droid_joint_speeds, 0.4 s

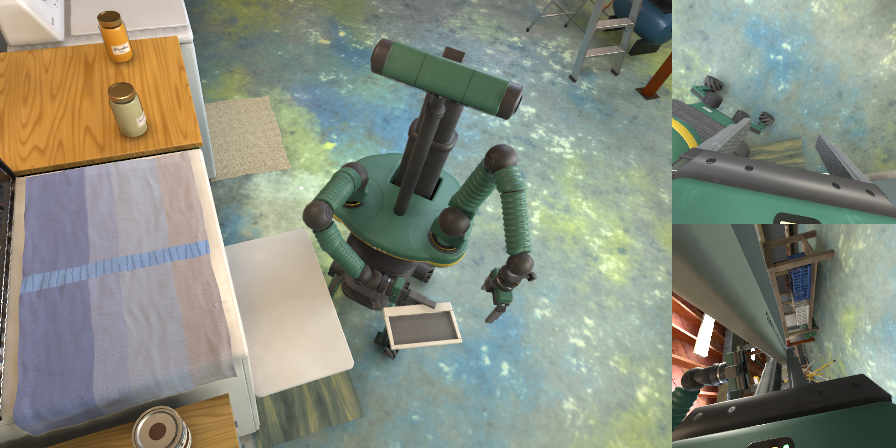R joints 4 66 40 123 107 56 -102, 321 251 696, -4 100 0, 0 0 -100, 11. L joints -14 -10 -58 130 -11 55 74, 245 413 743, 0 0 -100, 93 38 0, 110. Torso joints 342. Base. Camera 1152 150 2112, -55 -19 -81, -45 89 10

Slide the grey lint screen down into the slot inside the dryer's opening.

[0.00, 0.00, 0.00, -0.01, 0.00, -0.01, 0.00, 1.00, 0.00, 0.00, 0.00, 0.00, 0.00, 0.00, 0.00, 0.00, -0.091, 0.000, 0.000, 0.000]
